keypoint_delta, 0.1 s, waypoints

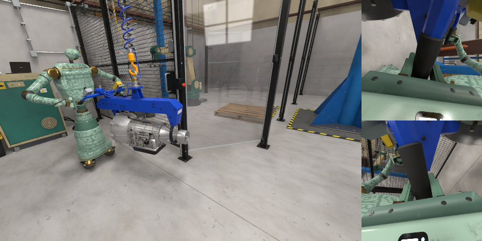R -1044 326 1543, 58 26 77, 28 82 -49, 33. L -862 325 1921, -21 41 -89, -58 -78 -22, 33. Base. Camera 538, -2 34 94, 100 5 0

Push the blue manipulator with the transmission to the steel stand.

R503505499513527481494473513 L503505500519525508481474494 B503499500
